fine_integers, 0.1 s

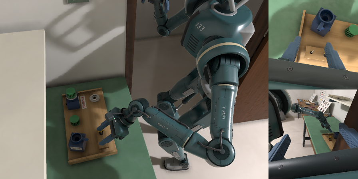R 292 -131 382, -3 100 -7, 93 5 35, 110. L 486 402 109, 67 19 -72, 27 -96 0, 55. Base. Camera 378 843 918, -1 -65 -76, -100 -4 5
29157,-13090,38156,-10340,-15417,-14047,11000,48551,40217,10884,-27980,-3824,-11238,5487,0,0,0

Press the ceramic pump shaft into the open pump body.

29148,-13089,38165,-10338,-15417,-14048,11000,48333,39350,8584,-27980,-3824,-11238,1987,-6,-30,3
